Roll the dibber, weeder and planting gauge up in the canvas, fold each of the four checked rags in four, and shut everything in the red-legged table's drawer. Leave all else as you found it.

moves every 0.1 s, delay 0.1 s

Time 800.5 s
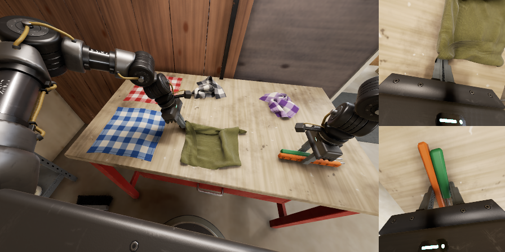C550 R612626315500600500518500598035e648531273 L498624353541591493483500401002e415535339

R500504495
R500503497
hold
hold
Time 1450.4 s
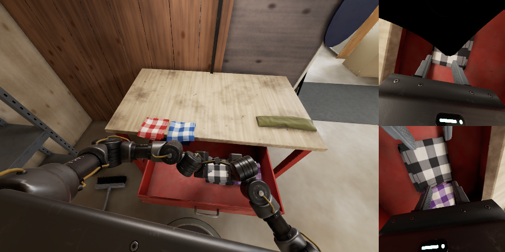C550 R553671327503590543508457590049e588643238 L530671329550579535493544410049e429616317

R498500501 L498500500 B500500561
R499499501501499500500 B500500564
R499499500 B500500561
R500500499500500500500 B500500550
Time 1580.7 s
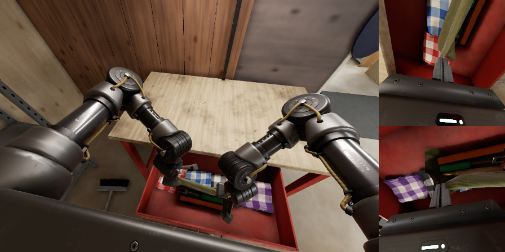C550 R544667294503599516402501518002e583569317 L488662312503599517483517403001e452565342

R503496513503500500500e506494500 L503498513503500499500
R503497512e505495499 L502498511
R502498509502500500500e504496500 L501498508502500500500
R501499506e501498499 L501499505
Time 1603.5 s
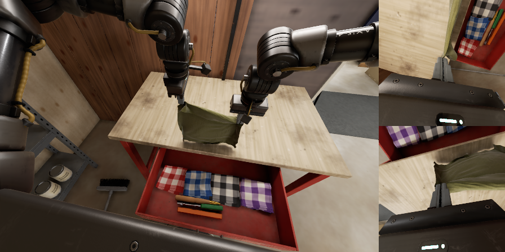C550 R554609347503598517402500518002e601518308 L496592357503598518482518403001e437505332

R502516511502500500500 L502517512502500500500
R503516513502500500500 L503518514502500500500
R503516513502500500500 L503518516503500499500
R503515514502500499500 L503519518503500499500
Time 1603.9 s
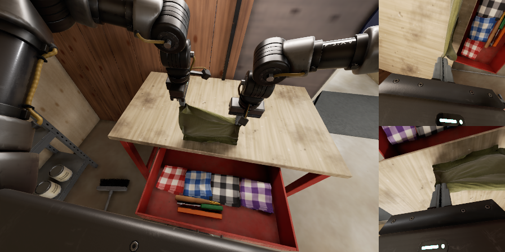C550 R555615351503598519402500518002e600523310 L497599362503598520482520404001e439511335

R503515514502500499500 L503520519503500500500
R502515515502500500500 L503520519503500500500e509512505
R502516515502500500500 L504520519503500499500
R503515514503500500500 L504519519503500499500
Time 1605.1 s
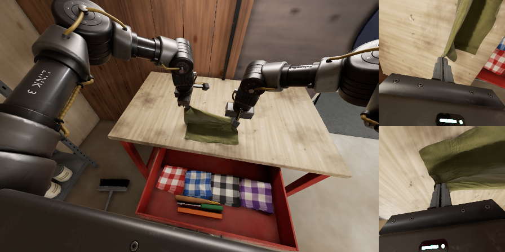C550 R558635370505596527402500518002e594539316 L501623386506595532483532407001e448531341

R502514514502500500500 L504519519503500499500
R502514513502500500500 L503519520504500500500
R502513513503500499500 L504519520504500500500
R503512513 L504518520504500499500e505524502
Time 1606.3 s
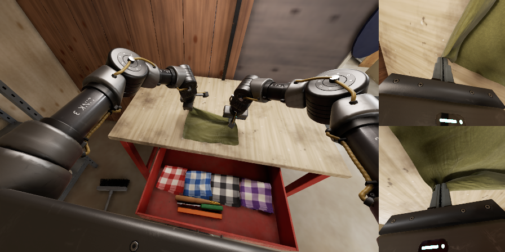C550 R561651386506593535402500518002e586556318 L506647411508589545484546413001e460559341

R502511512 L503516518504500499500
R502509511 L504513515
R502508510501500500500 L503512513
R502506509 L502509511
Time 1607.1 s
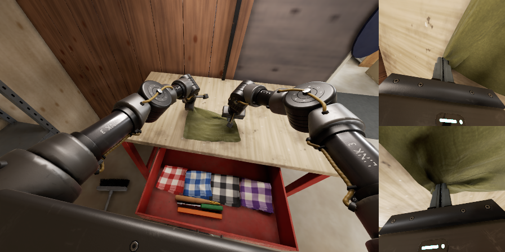C550 R563657394507593537402500518002e580563318 L508656421509587549485550415001e477575333

R500501500 L500500501
hold
hold
hold
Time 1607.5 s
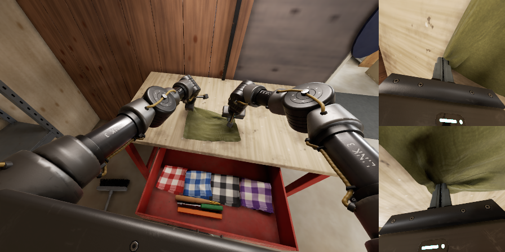C550 R563658394507593537402500518002e580563319 L508656421509587549485550415001e478576333

hold
R500501500500500500510 L500500501500500500510
R500500500500500500507 L500500501500500500508
hold
hold
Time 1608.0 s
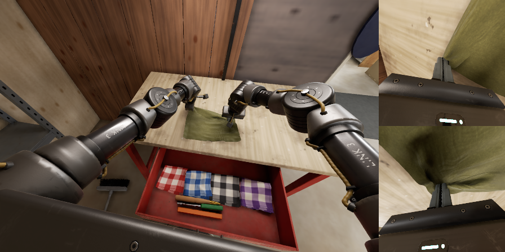C550 R563658394507593537402500518012e580563319 L508656421509587549485550415009e479576332

hold
L500499500
R500500500500500500509 L500499500500500500508
hold
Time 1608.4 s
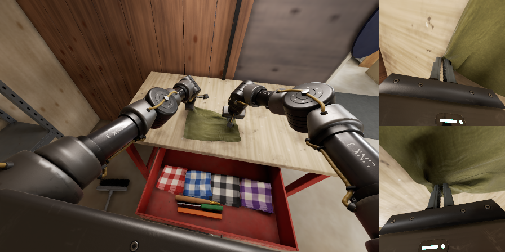C550 R563658394507593537402500518009e580563319 L508656421509587549485550415008e479576332

R500500500500500500516 L500499500500500500516
R500498500 L500498500
R500496500500501501505 L499498499499500500504
R502492499499502501500 L498493499498500501500
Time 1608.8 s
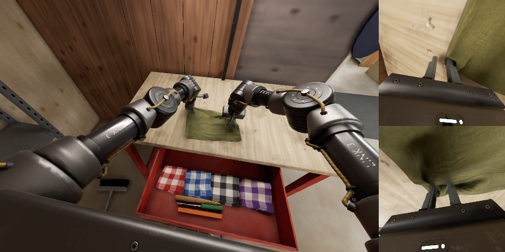C550 R563657394507593537402500518032e580563319 L508655422509587549485550415027e478575333

R503488497498503501503 L497489497497500501503
R504482496497503501500 L496484495496500501500
R504480495497503502503 L495481495496500500503
R504480496497503502500 L495482495495500500500
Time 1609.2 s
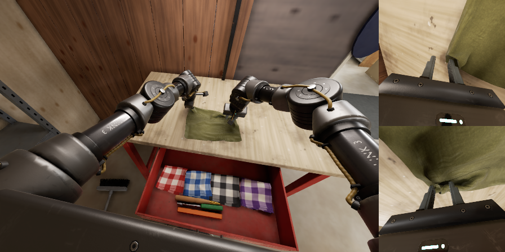C550 R564652393506594534402499521038e582558319 L506651420508589545484546413034e474569336

R504483496497503502500 L496484495496500501500
R503488497498503501500 L498488496497500501500
R503492499 L498492497
L499497499499500500500
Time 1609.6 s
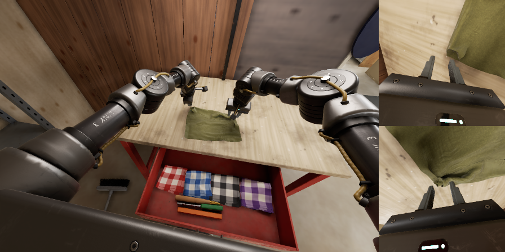C550 R565645391506595531403498526038e584554319 L505645419507591541484542410034e472564337

R500498500 L499499500
hold
hold
hold
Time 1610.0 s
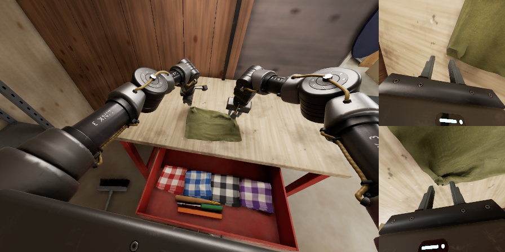C550 R565645391506595530403498526038e584553319 L505644419507591540484541410034e473564337

R500500498499502501500 L500500497499500500500
R500500496499504502500 L499500493498500500500
R501500493499508503500 L499500487497500501500
R501500490498511503500 L499500482496500501503
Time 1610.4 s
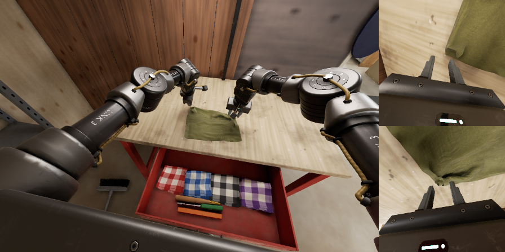C550 R565645390505595529405496530038e586553318 L505644417507592539484539410034e470562338

R501500488497513504500 L499500477495500501500
R501500486497515505500 L497499475494500501500
R501500485497517505500 L498499473493500501500e485487504
R502500485497517505500 L498500472493500501500
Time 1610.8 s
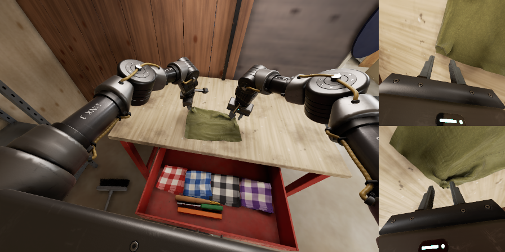C550 R566645385505597525413492548038e589554318 L504644407505595532483533407037e463557341

R502500485497517505500 L498500472493500501500
R501500485496517505500 L498500471493500501500
R501500485496517504500 L498500472493500501503
R502500485496518504503 L498500472493500501500
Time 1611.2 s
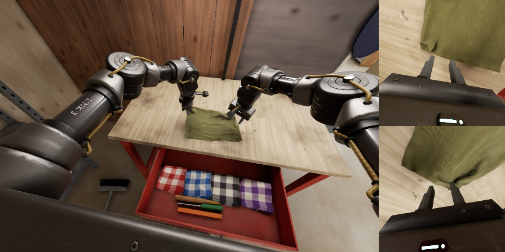C550 R566645379503598519428489568038e593555317 L503644396504597523483524404037e457554342

R501501485497518504500 L498501474493500501500
R501502486496517503500 L499502475494500501500
R501504486496517503500 L499505476494500501500
R500506487496517503500e503505499 L500506478495500501500
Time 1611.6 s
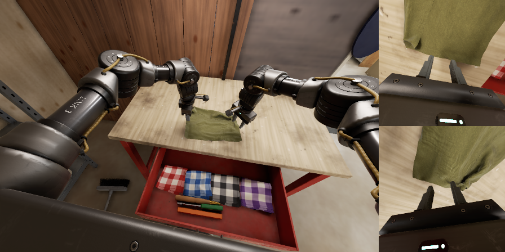C550 R567645373503599513448490585041e596557316 L503645385503599515483515403040e454554343

R500508487496517503500e503505499 L500508480495500501500
R500508487496518503500 L501509480496500501500
R500509487496518502500 L501509481496500501500
R500509487496518502500e501506500 L501509481496501501500
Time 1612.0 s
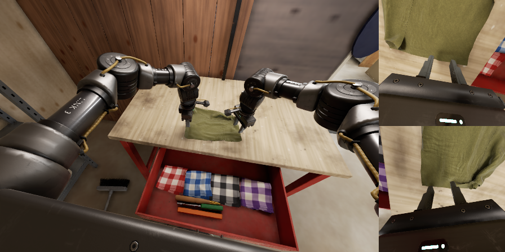C550 R567648368501600508471493596041e597559315 L503648377501600509483509402040e453557343

R500509488497517501500e501502500 L501509481496500501500
R500508489497516501500e500499501 L501509482496500500500
R500509490497514501500e499499501 L501509484496500500500
R500508491497512501500 L501509487497500500500
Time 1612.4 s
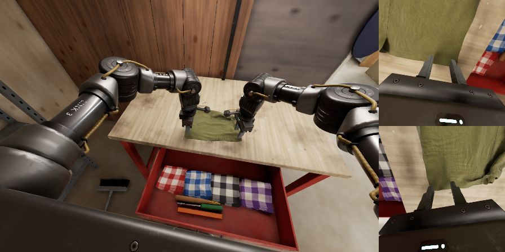C550 R567652363501600502495498600041e598560315 L503652369500600503482503402040e453559342

R500508494498508501500 L501509491498500501500
R500508496499504501500 L500508495
R500509498500502500500 L500508497
R500509499 L499508498
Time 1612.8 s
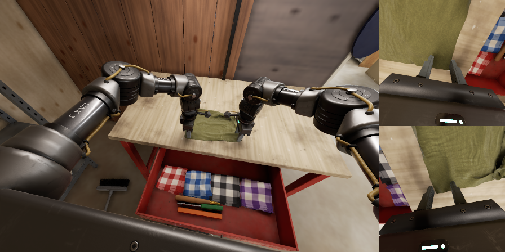C550 R567656361500600500505500600041e598562315 L503656366500600500482500402040e454562342

R500507500 L500507499
R500505500 L500506500
R500504499500500500497 L500504500
R500503499500500500509 L500502500
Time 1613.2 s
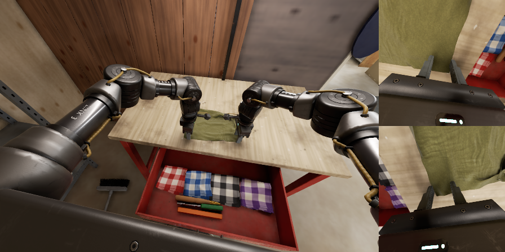C550 R567659361500600500506500600041e597564315 L504659366500600500482500402040e454564342

hold
hold
hold
hold
hold
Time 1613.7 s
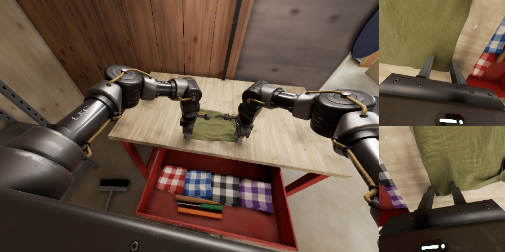C550 R567659361500600500506500600040e597564315 L504659366500600500482500402040e454564342

hold
R500503500500500500495 L500501500500500500495
R500503499 L499501499
R500503498500500500492 L499501498500500500490
R500503497 L499501498
R500503497500500500496 L500501498500500500496
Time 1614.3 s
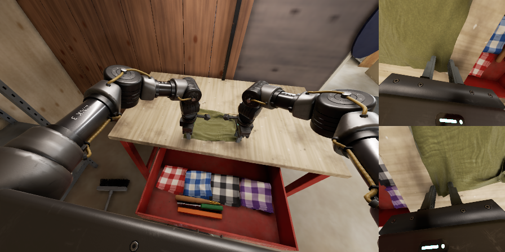C550 R567659361500600500506500600030e598564315 L503659365500600500482500402029e454564342

R500503496 L500501497
R500503496500500500495 L500501497500500500495
R501503496 L499501497
R501503497499500500496 L499501498500500500496
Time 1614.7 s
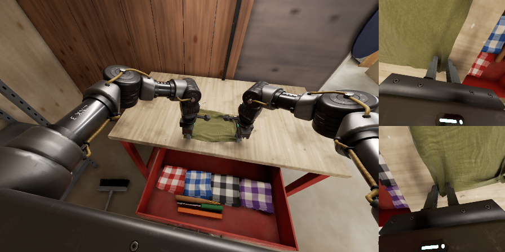C550 R567659359500600500506500600020e599564314 L503659364500600501482500402020e453564342

R500503496 L500501497
R500503496500500500495 L500501497500500500495
R500503496 L500501497
R500503496500500500494 L499501498500500500494
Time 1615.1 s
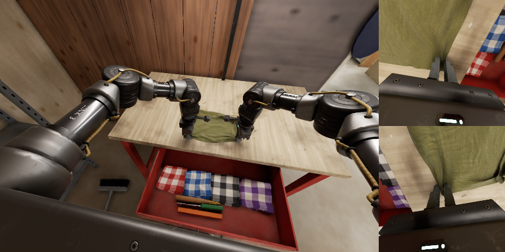C550 R567659358500600500506500600011e600564314 L503659363500600501482501402011e452564342

R500503496499500500494 L499501497499500500494
R500503496 L499501497499500500495
R500503496 L500501498500500500500
R500503496 L500501498
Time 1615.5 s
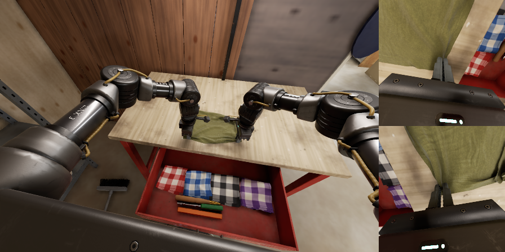C550 R567659357500600500506500600007e601564313 L503659362500600500482500402001e452564342

hold
hold
hold
R500501499 L500499501
R500498500500500500500 L500497502
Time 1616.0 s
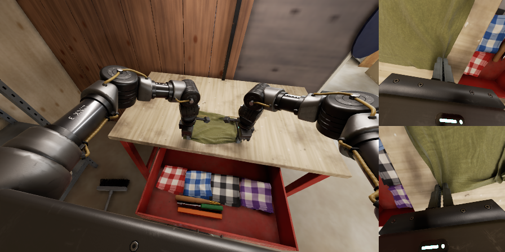C550 R567659357500600500506500600007e601564313 L503659361500600500482500402001e451564342

R500493501501500500500 L500492503501500500500
R500487502502501500500 L500487505502500500500
R499483503502501499500 L500482506503500499500
R499480505503502499500 L500480507503500499500
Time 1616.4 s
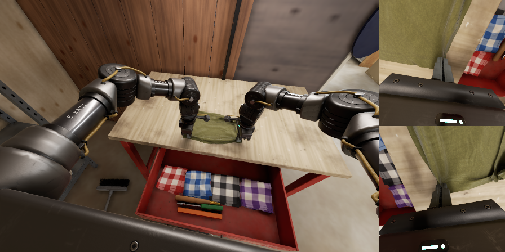C550 R567655357500600502507498600003e602561313 L503655363500600502482502402001e450561343

R499479506503502499500 L499479509503500500500e497482501
R500477508503502500500 L500477512503500500500
R501475512504501500500 L501475515504500499500
R502474515505501499500 L502473518505500499500
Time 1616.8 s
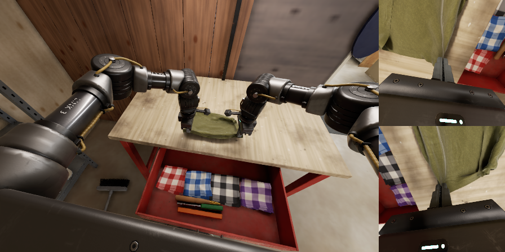C550 R567646360501600506509494599003e604556313 L503646367501600506482506402001e449554343

R502471518506502499500 L502471521506500499500
R501470520507502499500 L502470522507500499500
R502470521507502499500e499478500 L502470523508500499500
R502470520507501499500e495473501 L502470523507500499500
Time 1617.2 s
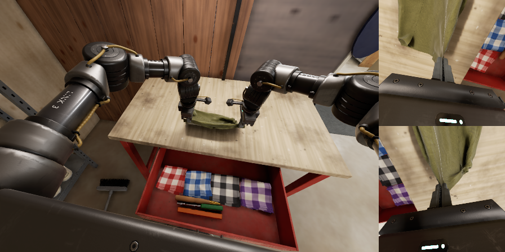C550 R567634367503599515512485598003e603548313 L503634375502599515482515403001e449546343

R502469521507501499500e495472500 L502469523507500499500
R502469521507502499500e496476499 L502469523507500498500
R502470520507502499500 L502470522507500498500
R502470520507501499500 L502470523507500499500
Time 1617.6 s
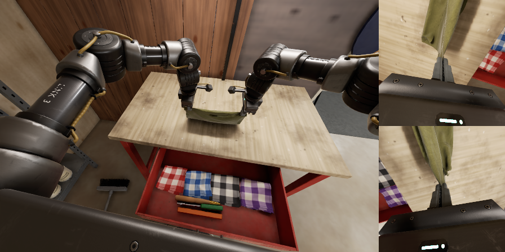C550 R568622376504597524514475596003e601538313 L504621385504597525483525405001e448539343

R502470521507501499500 L503470523508500499500
R503471522507501499500 L503471523508500499500
R503471523508501499500 L503471524508500499500
R503471524508501499500 L503471525508500499500
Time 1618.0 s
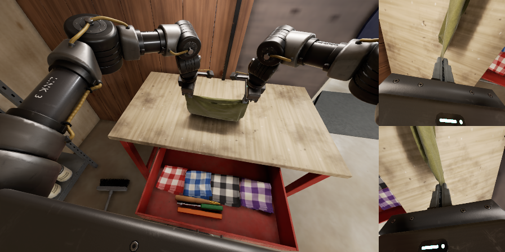C550 R569610385506594534515466593003e599533313 L505609395506594535483535408001e450533341

R503471524508501498500 L503471526508500498500
R504472524508501498500 L504472526508500498500e506485496
R504472525509500499500 L504472526508500498500
R504473524508500499500 L504472525508500499500
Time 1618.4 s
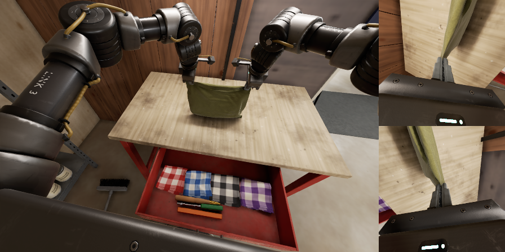C550 R571598395508589544515455588003e596528313 L507598405508589545484545412001e453527340

R504472524508500499500 L504472525509500499500
R503472524508501498500 L504472525509500498500
R503473525509501498500 L503472526508500498500
R503473524508500499500 L503473525508500498500
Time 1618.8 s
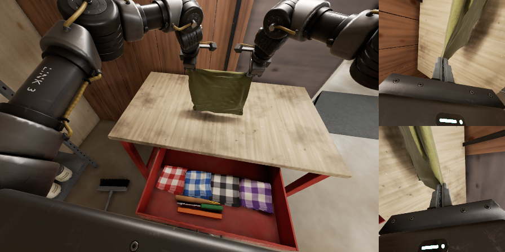C550 R572587405510584554514445583003e591525313 L508586416510583554485555418001e456524338

R504475522508500499500 L503476523508500499500
R504479518507500499500 L503479519507500499500
R502485513505500499500 L503484514
R501490508 L501490509503500500500
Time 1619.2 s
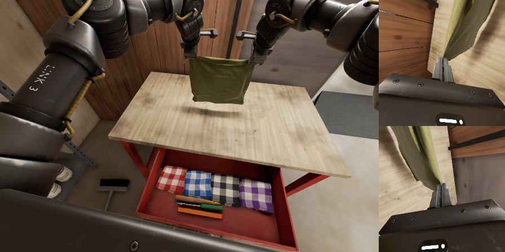C550 R574577414511578562513437577003e587523314 L509577425511578562486563424001e460522337

R500495504 L500495504
R499498502501500500500
R500500500
hold
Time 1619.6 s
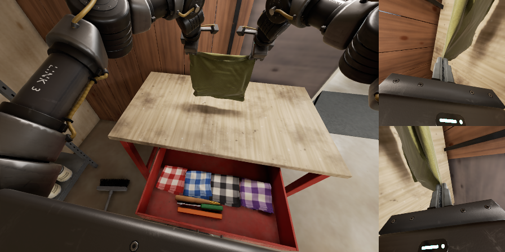C550 R574575415511577563513436576003e586523314 L510575426511576563486564425001e461522337

hold
L500500500
hold
hold
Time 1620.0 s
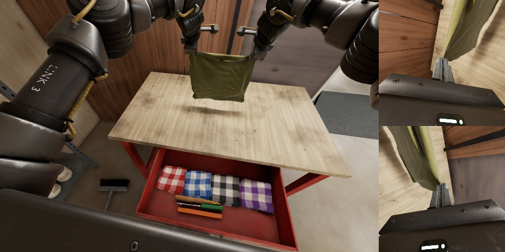C550 R574575415511577563513436575003e586523314 L510575426511576563486564425001e461522337

hold
hold
hold
hold
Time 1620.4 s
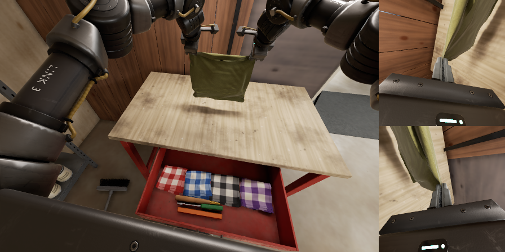C550 R574576415511577563513436575003e587523314 L510575426511576563486564425001e461522337

hold
hold
hold
hold
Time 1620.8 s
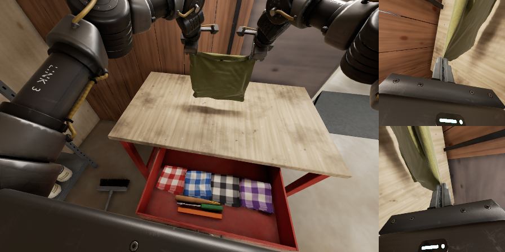C550 R574576415511577563513436575003e587523314 L510575426511576563486564425001e461522337

hold
hold
hold
hold
